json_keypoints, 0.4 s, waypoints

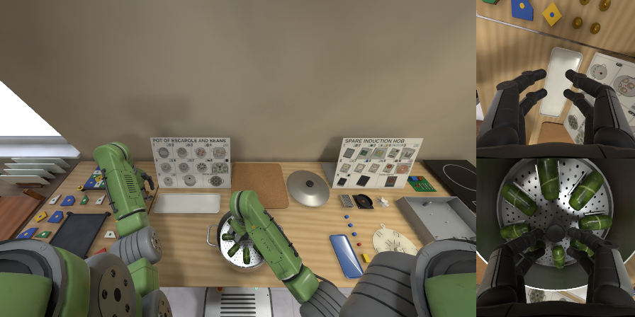R 312 -18 132, 0 0 -100, -67 74 0, 38, tips 18 -27 146, 18 27 146, -18 27 146, -18 -27 147. L 453 407 190, 0 0 -100, 98 21 0, 29, tips 19 22 146, 18 -23 146, -18 -22 146, -18 22 146. Base. Head 0 49. Camera 110 1 827, 65 0 -76, 0 -100 0
{"right": {"points": [311.9, -18.6, 251.9, 330.9, -39.9, 131.8, 292.2, 3.1, 132.0], "thumb": [18.4, -26.8, 146.2], "index": [18.4, 27.1, 146.1], "middle": [-18.4, 26.6, 146.2], "ring": [-18.4, -26.7, 146.6]}, "left": {"points": [452.4, 406.9, 310.5, 476.6, 411.7, 190.5, 428.8, 401.6, 190.4], "thumb": [18.6, 22.3, 146.5], "index": [18.4, -22.5, 146.4], "middle": [-18.4, -22.0, 146.1], "ring": [-18.4, 22.0, 146.3]}, "base": [0.0, 0.0, 0.000], "head": [0.001, 0.861]}

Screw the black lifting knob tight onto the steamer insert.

{"right": {"points": [298.1, -11.7, 252.3, 327.0, -11.6, 132.2, 268.4, -13.1, 132.5], "index": [18.4, 27.2, 146.0], "middle": [-18.4, 25.8, 146.5], "ring": [-18.4, -27.0, 146.7]}, "left": {"points": [452.6, 406.7, 310.6, 476.8, 411.7, 190.6, 428.8, 401.5, 190.5], "thumb": [18.5, 22.4, 146.5], "index": [18.4, -22.3, 146.3], "middle": [-18.4, -21.7, 146.0], "ring": [-18.4, 21.2, 146.3]}, "base": [-0.1, 0.0, 0.000], "head": [-0.002, 0.861]}
